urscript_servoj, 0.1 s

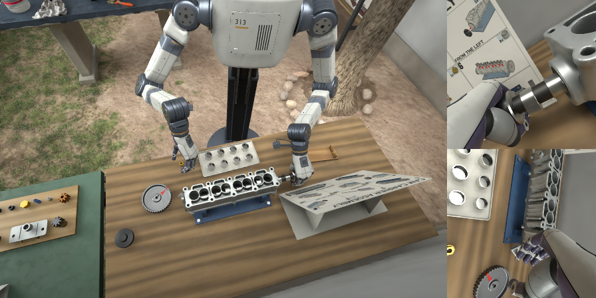R joints 17 35 -21 123 32 -93 -41, 484 -248 180, 27 -50 -82, 42 83 -36, 36, tips 15 21 124, 21 72 125, 4 72 125, -12 73 122, -27 75 109. L joints -2 26 -25 112 -10 -66 58, 492 215 48, 17 -6 -98, -93 -34 -14, 0, tips 17 -43 120, 20 -54 122, 5 -35 106, -9 -30 74, -19 -33 68. Torso joints 825. Base. Camera 854 -77 950, -49 -1 -87, -4 100 1
servoj([0.2958, 0.6109, -0.3645, 2.1456, 0.5619, -1.6280, -0.7143]) # right
rq_move(160) # right
set_thumb([0.015, 0.021, 0.124]) # right
set_index([0.021, 0.072, 0.125]) # right
set_middle([0.004, 0.072, 0.125]) # right
set_ring([-0.012, 0.073, 0.122]) # right
set_little([-0.027, 0.075, 0.109]) # right
servoj([-0.0263, 0.4511, -0.4405, 1.9583, -0.1805, -1.1575, 1.0192]) # left
rq_move(255) # left
set_thumb([0.017, -0.043, 0.120]) # left
set_index([0.020, -0.054, 0.122]) # left
set_middle([0.005, -0.035, 0.106]) # left
set_ring([-0.009, -0.030, 0.074]) # left
set_little([-0.019, -0.033, 0.068]) # left
set_torso([0.825])
set_base([0.000, 0.000, 0.0000])

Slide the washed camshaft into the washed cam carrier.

servoj([0.2615, 0.5265, -0.1878, 2.0821, 0.6362, -1.5834, -0.5607]) # right
rq_move(159) # right
set_ring([-0.012, 0.073, 0.121]) # right
set_little([-0.028, 0.076, 0.109]) # right
servoj([-0.0210, 0.4560, -0.4388, 1.9731, -0.1662, -1.1749, 1.0082]) # left
set_thumb([0.017, -0.060, 0.113]) # left
set_index([0.020, -0.048, 0.119]) # left
set_middle([0.005, -0.031, 0.104]) # left
set_ring([-0.009, -0.031, 0.074]) # left
set_little([-0.018, -0.033, 0.068]) # left
set_base([0.000, 0.000, -0.0002])
